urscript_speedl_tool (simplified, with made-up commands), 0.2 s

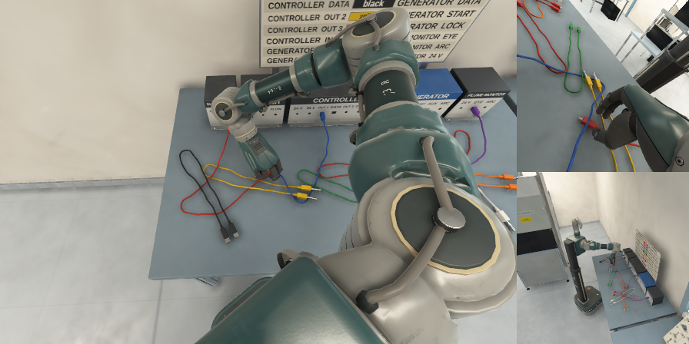R 31 604 353, 13 99 4, 59 -5 -80, 23, tips 15 28 124, 24 66 125, 6 66 125, -10 40 66, -21 39 59. Base. Head -37 60. Camera 1445, 0 87 49, 100 0 0

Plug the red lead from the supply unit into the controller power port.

speedl(in_tool([-0.007, -0.002, 0.075, 0.00, 0.00, -0.03]), a=5)
rq_move(195)
set_thumb([0.000, 0.000, 0.000])
set_index([0.000, 0.000, 0.000])
set_middle([0.000, 0.000, 0.000])
set_ring([0.000, 0.000, 0.000])
set_little([0.000, 0.000, 0.000])
set_base([0.000, 0.000, 0.00])
set_head([0.00, 0.00])
